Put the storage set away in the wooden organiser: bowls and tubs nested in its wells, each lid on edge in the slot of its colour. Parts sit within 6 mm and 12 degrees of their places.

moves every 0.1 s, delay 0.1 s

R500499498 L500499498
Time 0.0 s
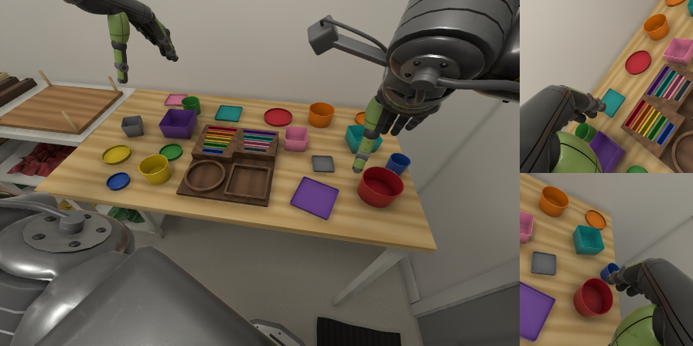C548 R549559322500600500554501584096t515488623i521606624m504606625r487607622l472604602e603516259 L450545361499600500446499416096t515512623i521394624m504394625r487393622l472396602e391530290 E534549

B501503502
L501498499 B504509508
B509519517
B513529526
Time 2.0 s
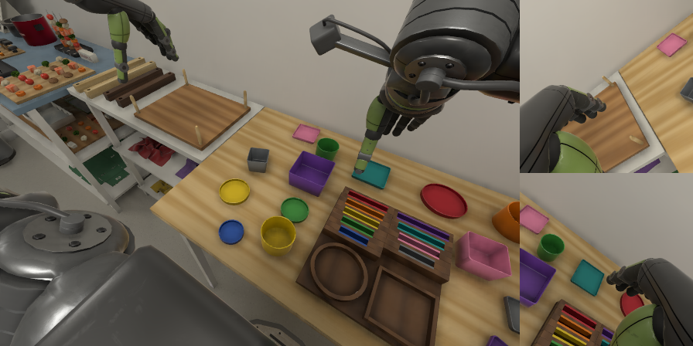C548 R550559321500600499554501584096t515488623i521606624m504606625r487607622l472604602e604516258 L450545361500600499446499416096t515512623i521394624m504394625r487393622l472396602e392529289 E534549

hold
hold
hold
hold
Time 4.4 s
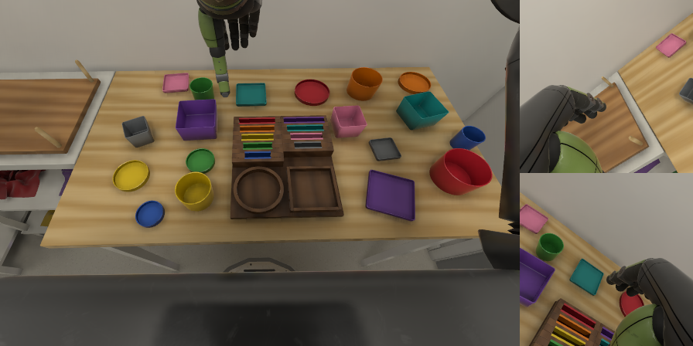C560 R490555334500600499496501600096t515488623i521606624m504606625r487607622l472604602e569512313 L385542310500600499503499400096t515512623i521394624m504394625r487393622l472396602e377526219 E499561

Rt501481489i500517489m500515490r500514492l499509494
Rt502481486i500519485m500516488r500516489l499513490
Rt500487489i500513488m500515488r500517487l497519483
Rt500493493i500508492m500510492r500510491l498514486
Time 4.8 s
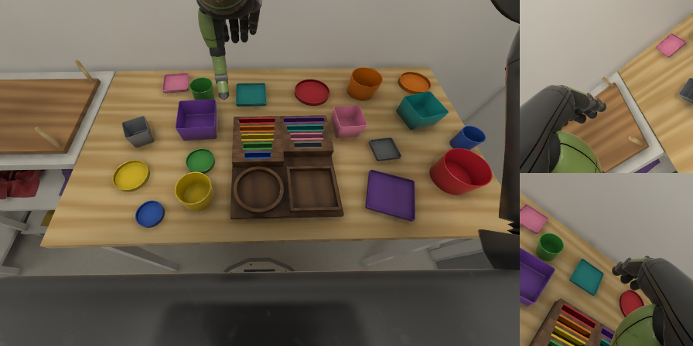C560 R490555334500600499496501600096t515470613i521622615m504620616r487619615l471611598e569512313 L385542310500600499503499400096t515512623i521394624m504394625r487393622l472396602e377526219 E499561

Rt497497497m500506495r500507494
Rt500499498r500503497l500503496
Rt500500499
hold
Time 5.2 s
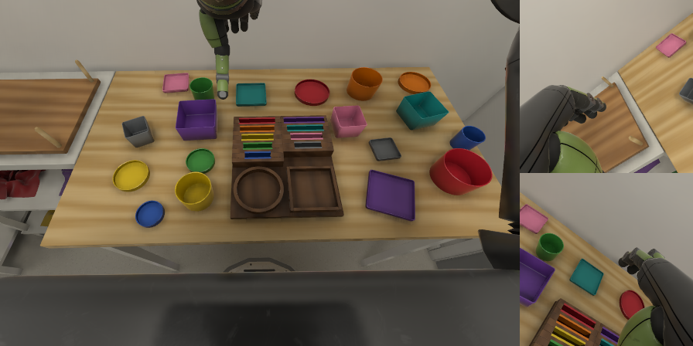C560 R490555334500600499497501600096t514464606i521630607m504630608r487630605l470624584e569512313 L385542310500600499503499400096t515512623i521394624m504394625r487393622l472396602e377526219 E499561

R502499498499501500500
R503498497498502501500e499495498
R503497496497503501500e500491496
R504496495497505502500e500489495
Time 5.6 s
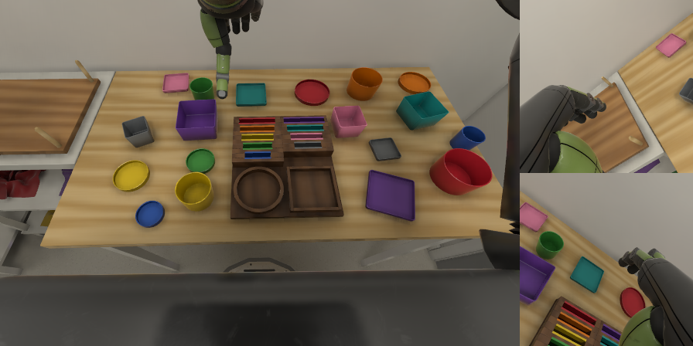C560 R491555333499600497498503600096t515464606i521630607m504630608r487631604l470624585e569512312 L385542310500600499503499400096t515512623i521394624m504394625r487393622l472396602e377526219 E499561

R504495493496506502500e500488494
R505494492495507502500e500486492
R506493492494509503500e501484491
R506492490493510504500e502482489
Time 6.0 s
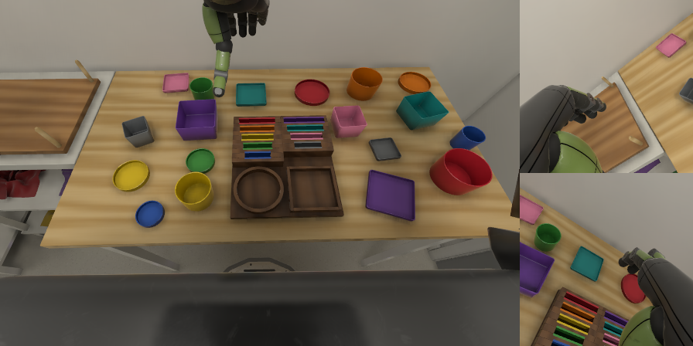C560 R492553330496600491508510599096t515464606i521630607m504630608r487631604l470624585e570506310 L385542310500600499503499400096t515512623i521394624m504394625r487393622l472396602e377526219 E499561

R506491489492512504500e502480487
R506489488492514505500e501479485
R505486487491515507500e502478484
R503486485490516508500e503478482
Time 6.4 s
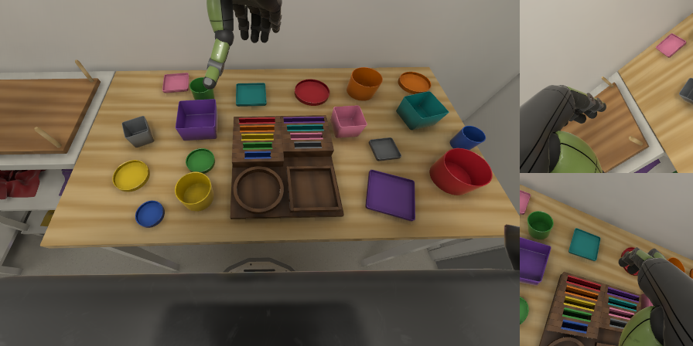C560 R494549326487597481525522594096t515464606i521630607m504630608r487631604l470624584e571498304 L385542310500600499503499400096t515512623i521394624m504394625r487393622l472396602e377526219 E499561

R500485483489517510500e503479481
R496485482488518513500e504481481
R490484480486518516500e504483482
R481486479484518520500e504486485
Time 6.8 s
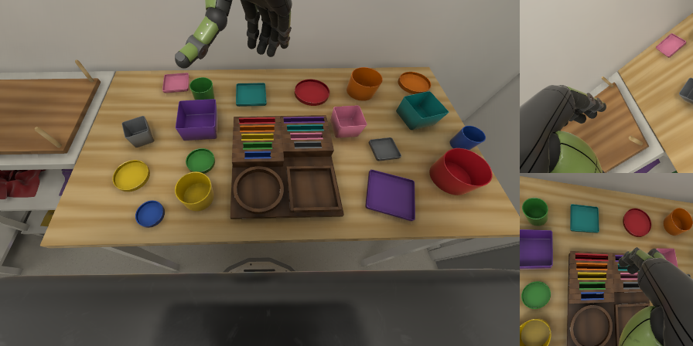C560 R492543318465589470543543579096t515464606i521630607m504630608r487631604l470624584e574489296 L385542310500600499503499400096t515512623i521394624m504394625r487393622l472396602e377526219 E499561

R472488480481517525500e505492490
R466490483479516529500e506498496
R464491488480515529500e506504503
R465491492481514529500e506509508
